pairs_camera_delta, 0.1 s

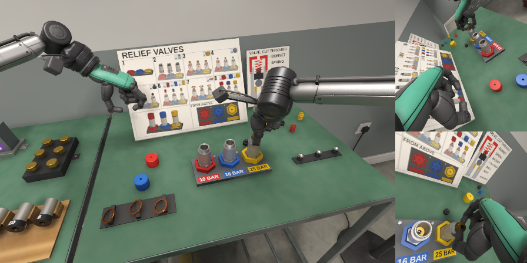R 162 20 523, 5 78 62, 31 -60 74, 8, tips 18 31 107, 18 62 109, 6 45 64, -10 42 58, -22 41 52. L -193 -55 532, 5 78 62, -97 18 -15, 13, tips 17 -27 107, 17 -67 108, 6 -43 74, -10 -41 66, -22 -40 59. Base. Head 18 30. Camera 431, -5 -78 -62

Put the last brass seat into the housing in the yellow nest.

R: position x=+0 y=+0 z=+0 grip=+3 thumb thumb_x=+0 thumb_y=-2 thumb_z=+0 index index_x=+0 index_y=+2 index_z=+0 middle middle_x=+0 middle_y=+0 middle_z=+0 ring ring_x=+0 ring_y=-1 ring_z=+0 little little_x=+1 little_y=-1 little_z=+1 | L: position x=+0 y=+0 z=+0 index index_x=+0 index_y=+0 index_z=+0 middle middle_x=+0 middle_y=+0 middle_z=-1 ring ring_x=+0 ring_y=+0 ring_z=+0 little little_x=+0 little_y=+0 little_z=+0 | base forward=+0 left=+0 turn_left=+0.0
